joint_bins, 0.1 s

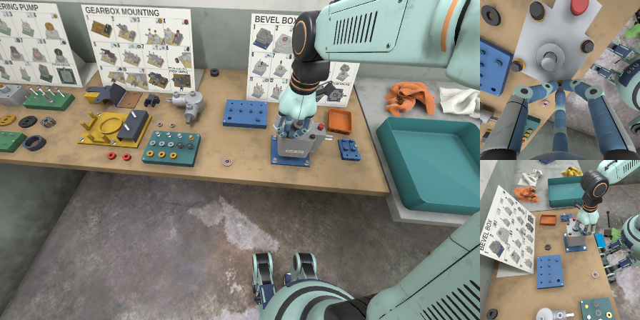R joints -10 3 105 -2 62 -164, 403 72 145, 0 1 -100, -100 9 0, 8, tips 0 -12 146, 11 5 147, -10 6 147. Torso joints 175. Camera 48 210 560, 53 0 -85, 0 -100 0

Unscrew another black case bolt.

128 128 128 128 128 166 21 128 126 127 129 129 127 127 129 127 128
